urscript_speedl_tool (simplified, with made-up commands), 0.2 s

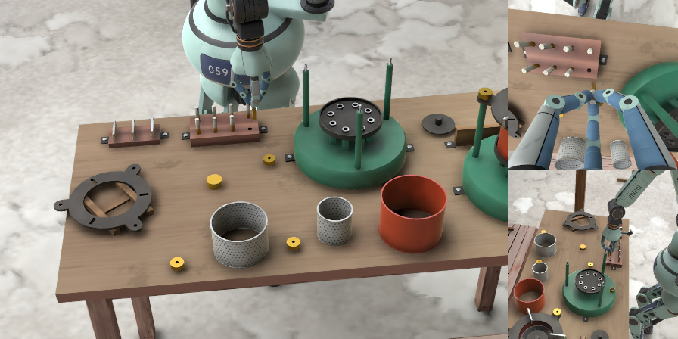R -59 1164 1582, 0 100 0, 94 0 -35, 3, tips 0 -10 146, 9 5 146, -8 4 146. Base. Camera 1289, -3 66 75, 100 5 0

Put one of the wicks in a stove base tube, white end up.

speedl(in_tool([-0.097, 0.164, -0.113, 0.00, -0.01, 0.03]), a=5)
rq_move(250)
set_thumb([0.000, 0.000, 0.000])
set_index([0.000, 0.000, 0.000])
set_middle([0.000, 0.000, 0.000])
set_base([0.000, 0.000, 0.00])
